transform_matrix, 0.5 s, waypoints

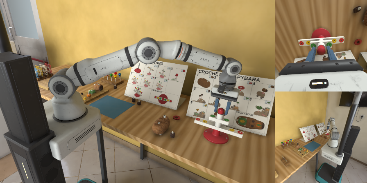R 425 -641 157, -1 0 -100, 8 100 0, 38. Base. Camera -457 -675 631, 79 45 -43, 49 -87 -1
matrix: -0.997 0.077 -0.006 0.425 0.077 0.997 0.002 -0.641 0.006 0.002 -1.000 0.157; gripper: 0.038
base: 0.000 0.000 0.000

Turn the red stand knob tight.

matrix: -0.514 -0.858 -0.007 0.425 -0.858 0.514 0.000 -0.641 0.004 0.005 -1.000 0.157
